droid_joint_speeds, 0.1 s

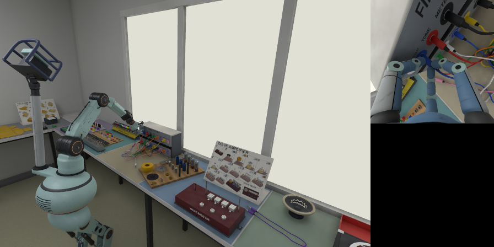R joints 0 37 86 -43 23 -125, 687 -63 157, 53 -27 -81, -78 23 -58, 12, tips 0 -25 146, 9 1 143, -8 1 144. Torso joints 284. Base. Camera -872 -1081 857, 89 33 -31, 35 -94 2

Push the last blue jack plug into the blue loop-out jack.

[0.00, 0.00, 0.00, 0.00, 0.00, 0.00, 1.00, 0.000, 0.000, 0.000, 0.007, 0.022, 0.011, -0.011, 0.012, 0.010, 0.000, 0.000, 0.000, 0.00]
